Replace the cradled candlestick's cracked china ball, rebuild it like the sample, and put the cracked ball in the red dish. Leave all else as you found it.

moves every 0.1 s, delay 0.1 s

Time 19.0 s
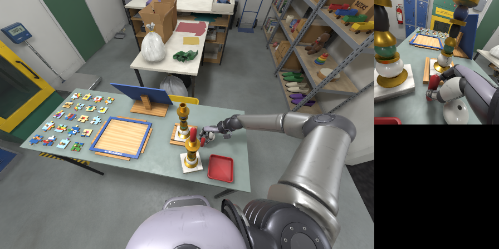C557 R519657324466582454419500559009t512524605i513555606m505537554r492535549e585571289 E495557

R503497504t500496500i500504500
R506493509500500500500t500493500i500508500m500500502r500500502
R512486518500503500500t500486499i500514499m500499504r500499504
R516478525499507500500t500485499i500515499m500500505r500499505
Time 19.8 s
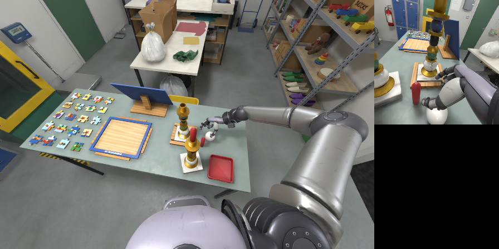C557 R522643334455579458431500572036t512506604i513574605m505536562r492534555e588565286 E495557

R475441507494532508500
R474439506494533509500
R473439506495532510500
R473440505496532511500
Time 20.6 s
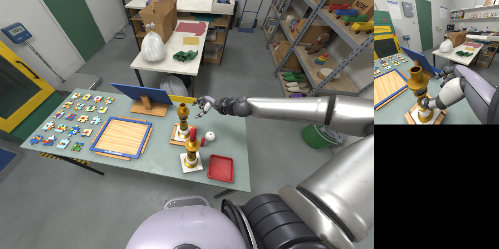C557 R505607340423564494492500600037t512505604i513573605m505536562r492534555e590545275 E495557

R492483500
R496491500500505502500
hold
R498498500
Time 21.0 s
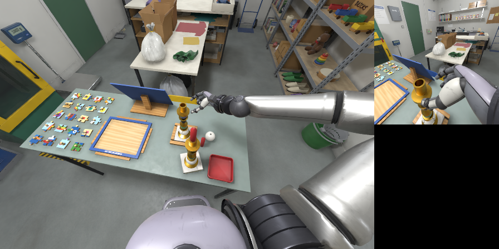C557 R504603340421562500500500600037t512505604i513573605m505536562r492534555e589542274 E495557

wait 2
R499500500
hold
R496501500t500507501i500496500
R491502500
R483505500i500496500
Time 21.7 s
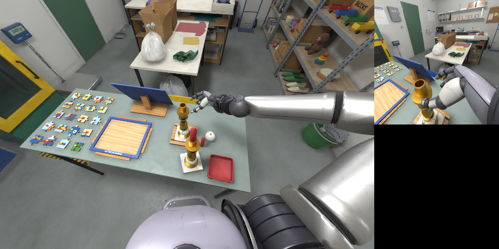C557 R503603340421561500501500600033t512508604i513572605m505536562r492534555e588543275 E495557

R475508500t500499500i500499500
R473508501t500502500i500496500m500500499
R475508501t500500499i500497500m500501500
R481505500t500503500i500496500
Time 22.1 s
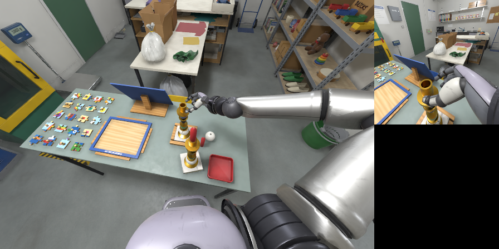C557 R496605341421562500500500600028t512511605i513568605m505536562r492534555e585544281 E495557

Rt500499500i500499500m500500501
R494501499t501500500
Rt500499500
hold
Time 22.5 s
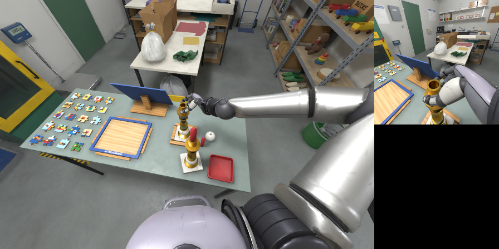C557 R493606341421561500501500600027t513512605i513566605m505537562r492534555e583545283 E495557

hold
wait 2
Rt500505500i500495500
hold
Rt500505500i500495500
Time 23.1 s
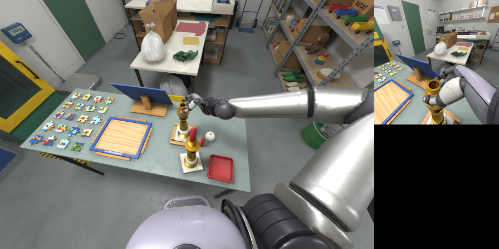C557 R493606341421561500501500600022t512515605i513563606m505536562r492534555e583545283 E495557

Rt500505500i500494500
Rt500505500i500494500
Rt500505500i500494500
Rt500500499i500494500
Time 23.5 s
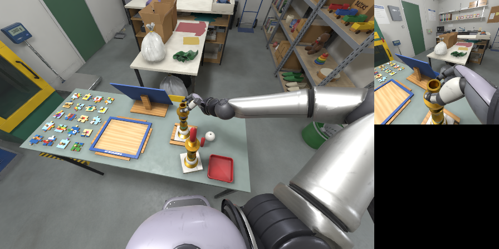C557 R493606341421561500501500600016t513519605i513557606m505536562r492534555e583545283 E495557

Rt501507498i501492498
Rt502523493i504478492m500500498r500500498
Rt504537484i507467482m500500497
R497499499t503533487i505471485r500500498
R494499499t502530488i503472486m500500497r500500498
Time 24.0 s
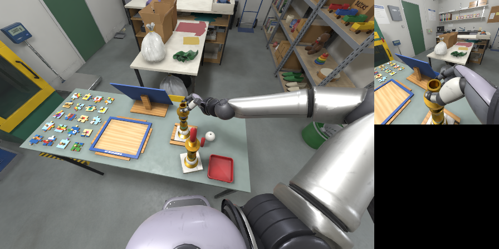C557 R493607341421561500501500600011t513521604i514554605m505537559r492534553e583545283 E495557

R494499499501497500500t502528489i504475488m500500498r500500498
R494499499501492499500t502530488i504473487m500500498r500500498
R494498500501483499500t503533485i505471484m500500498r500500498
R496498500500472499500t503536482i505468481m500500498r500500498
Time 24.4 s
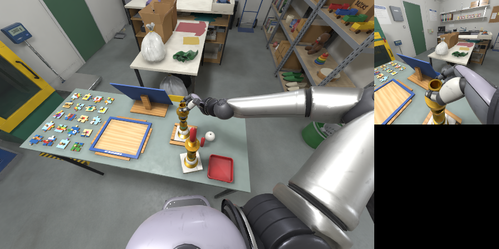C557 R491607341421561497496500600009t514523604i515552605m505538555r492534551e582546284 E495557

R498498499500462499500t503536481i505468480m500500498r500500498
R499498499500455499500r500501498
R500498498501451499500i506469481r500501498
R499498498501449499500
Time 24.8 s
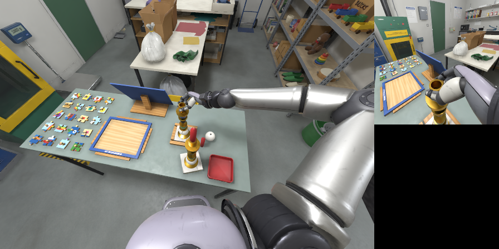C557 R490607340429561465456500590008t515524604i514550604m505539552r492535549e581552289 E495557

R499498498501448500500
R498498498500448500500t502535482r500501499
R498498498500449500500
R497498497500451499500
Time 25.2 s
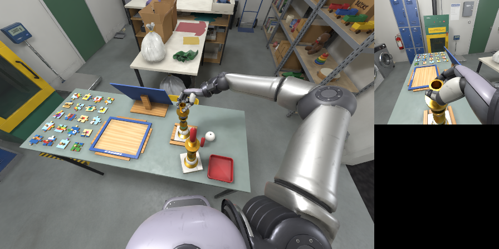C557 R492607339458561433415499553008t515524604i514550604m505539552r492536547e567558300 E495557

R498498497500457499500
R498498497500467499500
R498498497501478500500
R498498497501488500500
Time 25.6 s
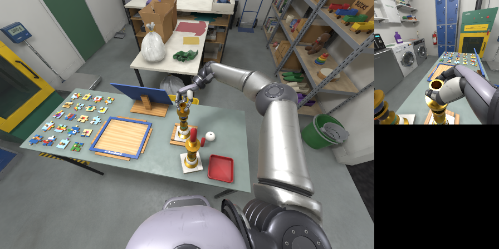C557 R493607338491561421401499511008t515524604i514550604m505539552r492536547e550564307 E495557

hold
hold
hold
R499498499t501530487i505475487
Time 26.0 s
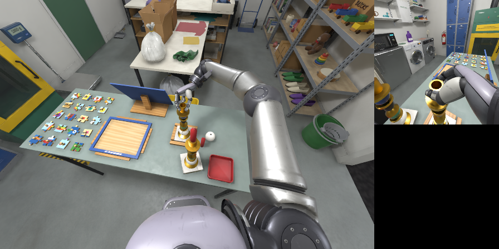C557 R493607337497561421400499504008t515524604i514550604m505539552r492536547e547565307 E495557

Rt500526490i504479490
hold
Rt500528488i504477488
Rt500515495i502488495m500499501
R499498499t501500500i499500500m500500501
R499498500t500499500i499502500
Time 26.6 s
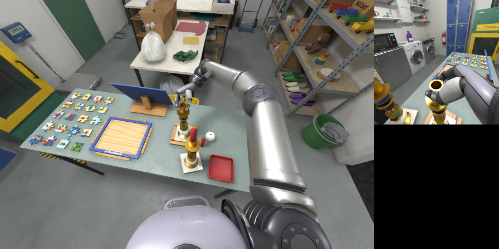C557 R493607338497561421400499504010t514523604i514551604m505539552r492536547e547565307 E495557

R499498501t501498500i500502500
R499499502t500498500i500503500
R499499503t500494500i500508500m500499502r500499502
R499500503t498491500i499513500m500500503r500499504
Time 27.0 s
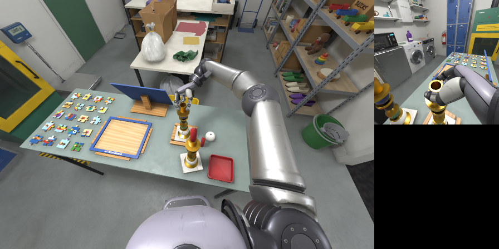C557 R493606339497562421400499504015t515519604i513554605m505539553r492536547e546566308 E495557

R499500503m500499505r500499504
R500500501502502499500t499497500i500506500m500500505r500499505
R500499500507505498500t499500500m500499504r500499504
R501497498515512494500m500499504r500499504
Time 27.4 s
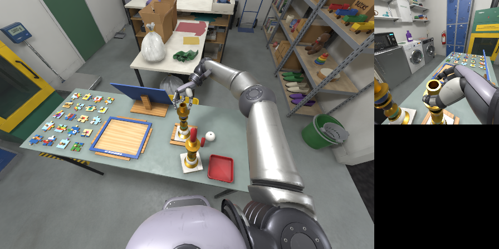C557 R493607340496562422400500505028t513512604i513566605m505538558r492534552e546565308 E495557

R502496497524521489500
R502495496531529483500m500499503
R501495495534535476500
R498495495534539469500
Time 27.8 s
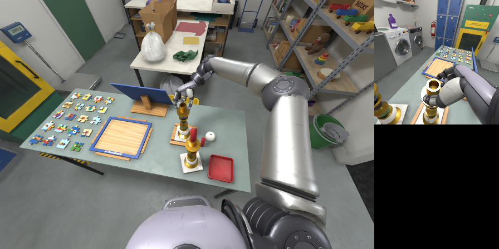C557 R493607340491581442405510528026t513513604i513566605m505537562r492534555e560547300 E495557

R495496495531542464500
R496496497525546464500
R499497500516551470500
R503497502509558479500
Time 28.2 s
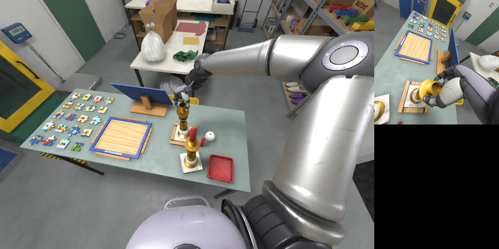C557 R492606340506595470435526572026t513513604i513566605m505537562r492534555e543520285 E495557

R505498502504563488500
R504498502502560495500
R503498501501548498500e449498478
R501499500501533499500
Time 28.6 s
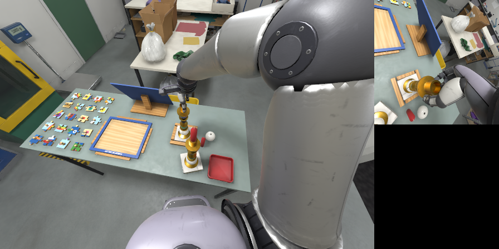C557 R494606340501596472496528596026t513513604i513566605m505537562r492534555e519514274 E495557

R500499500501519500500e486502494
hold
hold
hold
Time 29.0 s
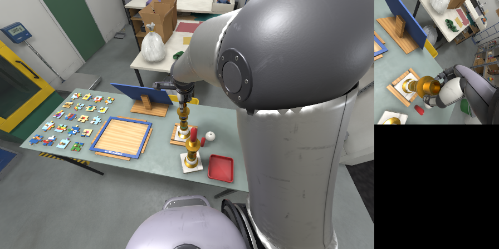C557 R494606341495596473518527594026t513513604i513566605m505537562r492534555e516515272 E495557

hold
hold
Rt500508500i500493500
Rt500512500i500489500
Ri500489500
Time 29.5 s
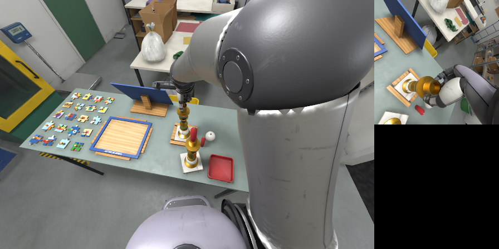C557 R494606341494596473518527594018t513518604i513561605m505537562r492534555e516515272 E495557

Rt500499500i500501500
R500500499t501503499i501496499m500500499r500500499
Rt501509498i501490498m500500497r500500497
R500500499500497500500t501512497i501488497
R499500499500490500500t501514497i502486497m500500497
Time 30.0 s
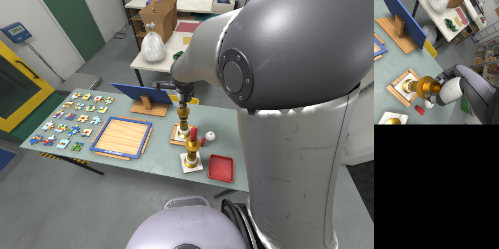C557 R494606341495596473517527595016t513519604i513560605m505537560r492534553e516515272 E495557

R499500499500477500500i502486497m500500497r500500498
R498500499499460499500r500500498
R497499499499445500500m500500497r500500498
R497500499500435500500r500500498
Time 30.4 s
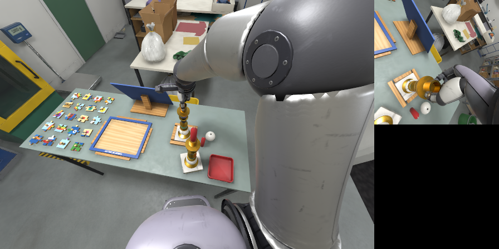C557 R494606341505596472483528594015t513520604i513560605m505537557r492534551e526515277 E495557

R497500498500429500500
R497499498501426500500m500500498r500500498
R497499497500425500500
R498499497500425501500
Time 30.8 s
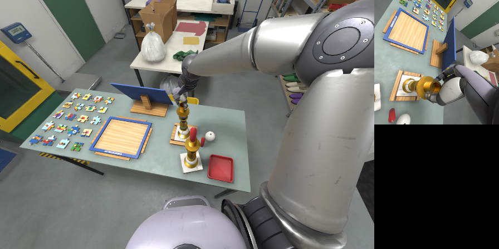C557 R493606340523596484421528554016t513520604i513559605m505537555r492534549e547523288 E495557

R499499497500425501500m500501498r500501499
R499499497500425500500
R500500497500424500500
R500500496500424500500
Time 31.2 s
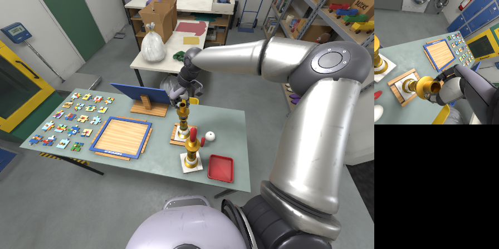C557 R493606340527596507407528478016t514519605i513559605m505538553r492535548e554537296 E495557

R501500496500424500500t499514496r500501499
R501499497500424500500
R502500497499424500500e480518513
R502500498499424500500
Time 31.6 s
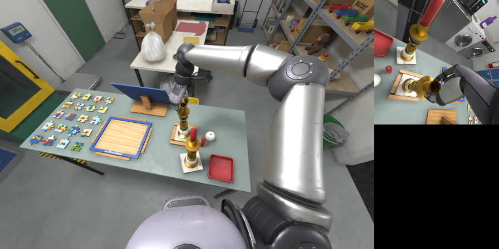C557 R494606340513596525453528416016t514519604i513559605m505538553r492536547e549544301 E495557

R502500498500425500500
R502499499500425500500
R502499500500426499500
R502499500500428499500e492500501
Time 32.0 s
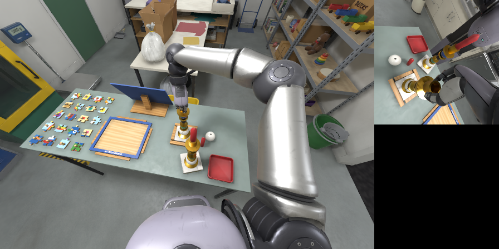C557 R494606340491596526530528409016t513519604i513559605m505538553r492536547e544546303 E495557

R501499500500436499500
R499500499500450500500e505514505
R500499499500466500500e511527508
hold
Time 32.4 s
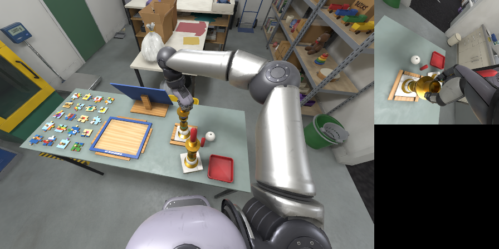C557 R494606340478596516577527442016t514519604i513559605m505538553r492536547e544549304 E495557

hold
R499499499
hold
hold
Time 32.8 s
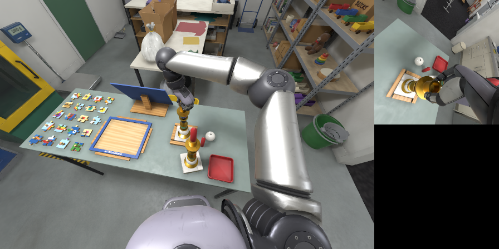C557 R494605340477596514581527448016t514519604i513558605m505538553r492536547e545552305 E495557

R499500498501508500500t499512498i501490498
R498500498501518500500t499505499i500496499e501504501
R498499497501535500500t500499500i500501500
R497500497500551500500t501498500i500502500
R496500497500565501500t501497500i500503500e505505501
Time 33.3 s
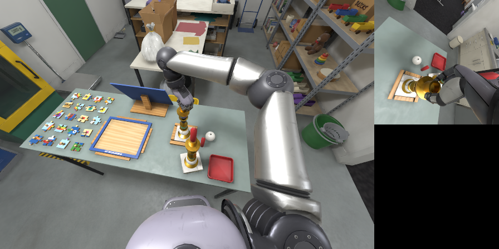C557 R494606340481596520567528431019t513518604i513560605m505538553r492536547e545554306 E495557

R496499498500573500500t501496500i500504500e509504500
R496499499500577500500i500504500m500499504r500499503e515502498
R497498500500578500500t500497500m500498506r500499504e520499496
R497499500500578500500t499499500m500499507r500500505
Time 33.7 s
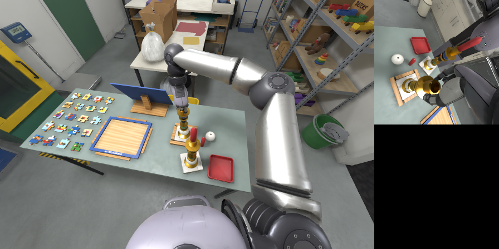C557 R494606340501596528498528404024t514514604i513564605m505537555r492535548e549554305 E495557

R497499500499578501500m500500505r500499505
R496499500499578501500i499501500m500501504r500499504
R497499501500579501500r500499503e527486487
R497499502500579501500
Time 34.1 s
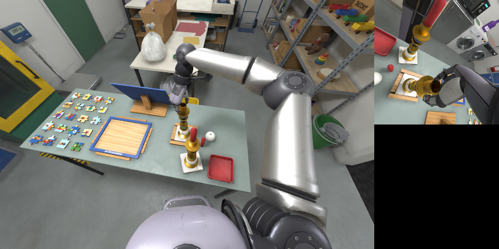C557 R493606340522596518426528439025t513513604i513565605m505537561r492534554e557551302 E495557

R498499502500578501500m500500501r500500501
R499498502500578501500e513472482
R500499502500578501500
R500499502500578501500
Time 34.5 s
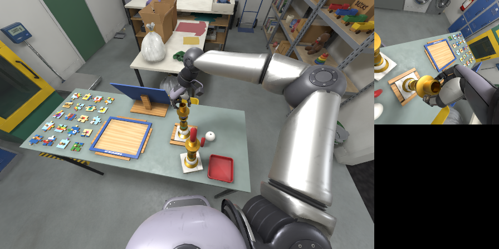C557 R493606341529596496406529517026t513513604i512566605m505537562r492534555e562542297 E495557

R500499501500578501500e483457480
R501498501501579501500
R502498501501579501500e463459480
R503499501501579501500
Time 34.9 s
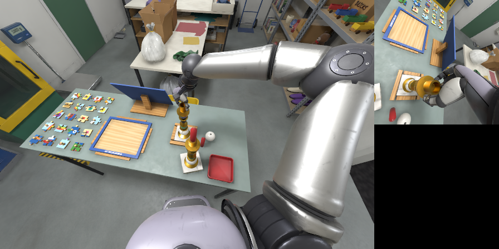C557 R493606340515596475451529582026t513513604i512566605m505537562r492534555e554529291 E495557

R503499501501579500500e452471483
R503499500501579500500
R503499499501579500500e451486489
R502499498501579499500
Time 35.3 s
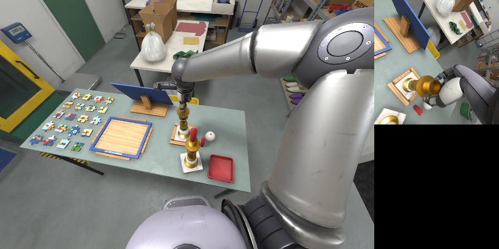C557 R494606341491596472531529591026t513513604i512566605m505537562r492534555e539521286 E495557

R502499497501579499500e457500497
R501499497501578499500
R500499496501578499500e468509504
R500499496500578499500e473512506
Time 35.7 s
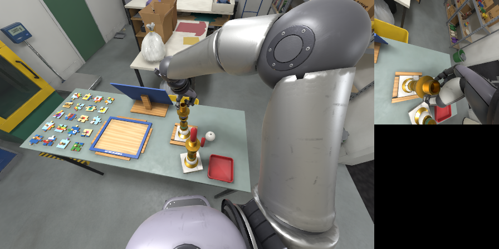C557 R494606341474596489589528535026t513513604i512566605m505537562r492534555e526521285 E495557

R499499495500578499500e478514508
R498499495500576500500e483514509
R497500496500571500500
R498500497500557500500e486509503
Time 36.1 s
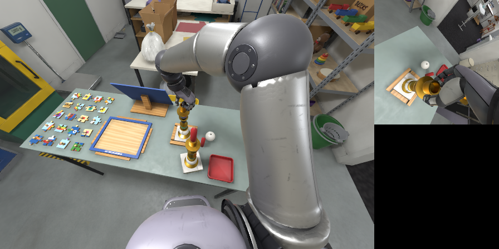C557 R494606340475596513585528455026t513513604i512566605m505537562r492534555e520525288 E495557

R498500497500542499500e481505498
R498499498500525500500
Re489500496
hold
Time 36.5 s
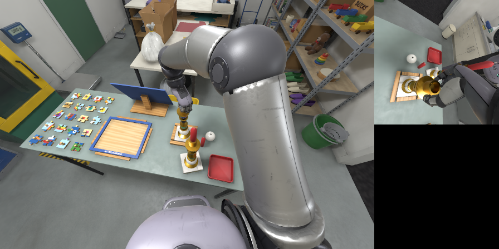C557 R494606340484596522557528422026t513513604i512566605m505537562r492534555e516527287 E495557

R500499500500501500500
hold
hold
Rt500504500i500496500
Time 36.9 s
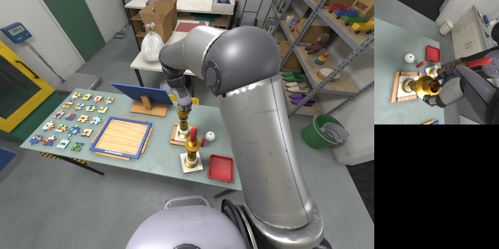C557 R494606340484596522555528421026t513513604i512566605m505537562r492534555e515527287 E495557

Rt500512500i500488500
Rt500512500
Rt500502500i501497500
Rt500506498i501494498m500500498r500500499
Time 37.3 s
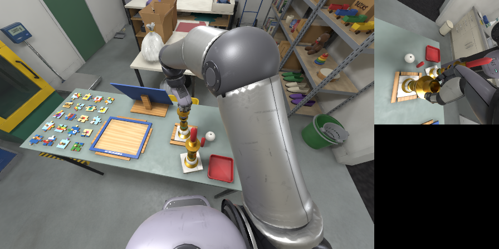C557 R494606340484596522555528421017t513518605i513560605m505537562r492534555e515527287 E495557

R500500499t501512497i502489497m500500497r500500497
R500500499500499500500t501514496i502487496
R500499499500492500500t501515496i502486496m500500497
R501499500500482500500m500500497r500500498
R501499501500465500500r500500498
R502499501501449500500m500500497r500500498
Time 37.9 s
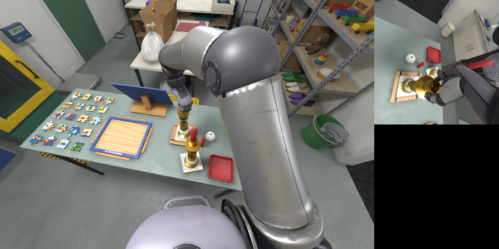C557 R494606340481596520563527428016t513519604i513559605m505537558r492534552e515526286 E495557

R502499502501435500500e509487490
R501499502501427500500i502486497m500500498r500500498
R501499503500424500500m500500498e521484491
R500499503500422500500
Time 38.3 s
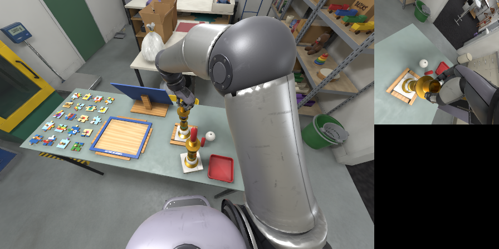C557 R494606340472596504595528485016t513519604i512559605m505537555r492534550e518522283 E495557

R499499503500422500500m500501498r500501498e532487495
R498499503500421500500
R497499503500421500500e543495502
R496499502500422500500
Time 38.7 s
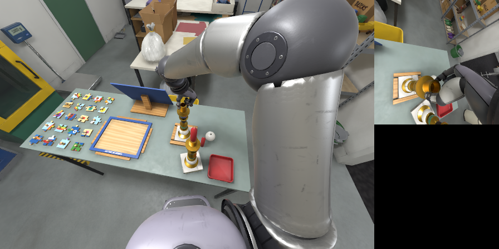C557 R494606341479596481573528562016t513519604i512559605m505538553r492535548e529518282 E495557

R496499501501422500500r500501499e553507511
R495499500501422500500e557516516
R495499499500422501500
R495499499500422500500
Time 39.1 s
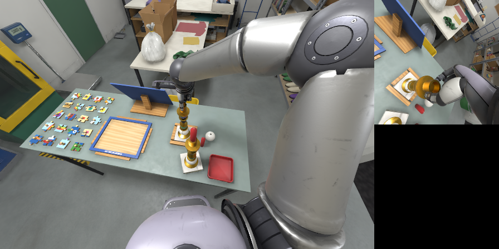C557 R494606341501596472500528596016t513520604i512559605m505538553r492536547e545522286 E495557

R496499498500422500500
R496499497501421500500e541548524
R497499497500421501500
R498499496500421501500
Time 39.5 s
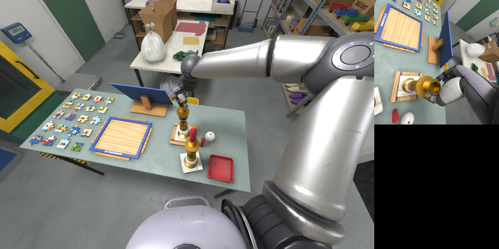C557 R493606340522596482427528562016t512519604i512559605m505538553r492536546e559535294 E495557

R499499496500421500500
R499499495500421500500
R500499495500421500500e486530519
R501499495499421500500e480525517
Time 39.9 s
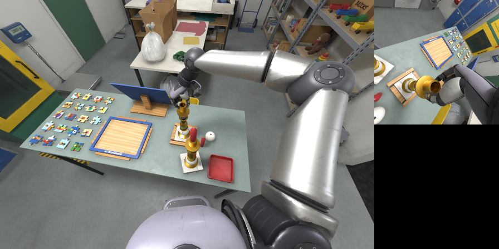C557 R493605340528596505405528485016t513519604i512559605m505538553r492536546e560547300 E495557

R501499496499421500500e476521515
R502499496499421500500e473515512
R502499496500421500500e473510510
R503499497500421500500e475506507
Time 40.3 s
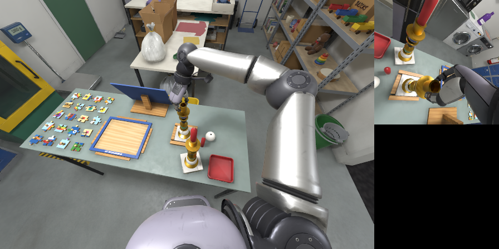C557 R494605340514596524450528418016t513520604i512559605m505538553r492536546e552553304 E495557

R503499498500422500500
R503499499500422499500
R503499499500424499500
R503499500500428499500e494498500
